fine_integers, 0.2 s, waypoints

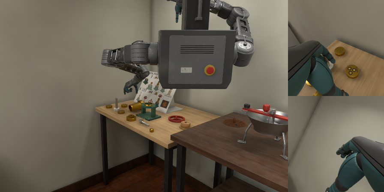R 517 14 694, 52 1 -85, 84 -19 51, 96, tips 15 -12 123, 21 106 124, 4 106 125, -13 107 122. L 635 349 135, 39 -2 -92, 11 -99 6, 53, tips 15 -1 124, 15 -93 125, 6 -44 75, -10 -40 66. Base. Camera -1128 220 564, 97 1 -25, 1 -100 0
51717,1447,69377,21090,17448,5987,9600,1495,-1207,12305,2110,10568,12423,395,10634,12531,-1254,10671,12162,63521,34869,13548,30332,1798,6149,5266,1534,-86,12443,1502,-9324,12526,604,-4381,7461,-1006,-4013,6615,0,0,0

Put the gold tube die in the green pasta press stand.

51716,1444,69386,21146,17387,5983,9600,1492,-1200,12307,2112,10562,12425,393,10631,12533,-1256,10666,12164,65804,38730,10866,30721,3167,6726,5255,1536,-64,12439,1508,-9387,12552,606,-4384,7470,-1006,-4017,6640,-9,-9,9
